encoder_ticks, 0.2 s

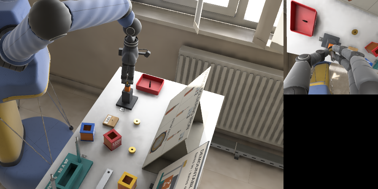R joints -26 138 39 129 -65 34 -92, 561 -301 148, -4 -5 -100, -25 -97 5, 7, tips 0 -15 176, 15 13 177, -15 16 178. Torso joints 492. Camera 409 -1487 1182, 13 71 -69, 99 -13 5
1750,3623,2489,3520,1305,2429,997,7,0,-15,176,15,13,177,-15,16,178,492

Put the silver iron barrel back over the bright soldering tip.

1747,3622,2488,3524,1308,2424,1000,0,0,-3,171,15,3,173,-15,3,173,492
